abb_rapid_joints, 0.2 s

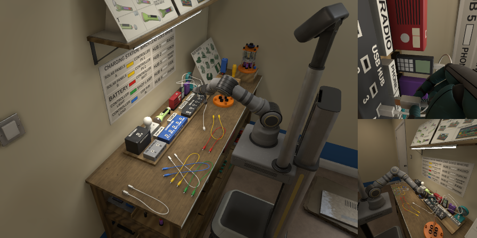R joints -20 55 -54 102 -19 -19 11, 568 -274 108, 11 -69 -72, 99 2 13, 0, tips 12 29 91, 16 46 94, 5 38 52. Torso joints 572. Base. Camera -15 1107 1002, 38 -71 -60, -88 -47 0
MoveAbsJ [-20.3,55.2,-54.0,102.3,-18.5,-18.7,10.8], vmax, fine, tool0;
g_MoveTo 0.0;
Set_thumb [11.6,29.2,91.2];
Set_index [15.6,45.7,93.6];
Set_middle [5.1,37.6,52.3];
Set_torso [572.0];
Set_base [0.0,0.0,0.0];

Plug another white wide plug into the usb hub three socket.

MoveAbsJ [-19.5,57.9,-53.5,99.3,-17.0,-18.4,11.3], vmax, fine, tool0;
Set_thumb [18.2,54.5,72.8];
Set_index [21.6,22.2,72.0];
Set_middle [5.1,37.6,52.4];
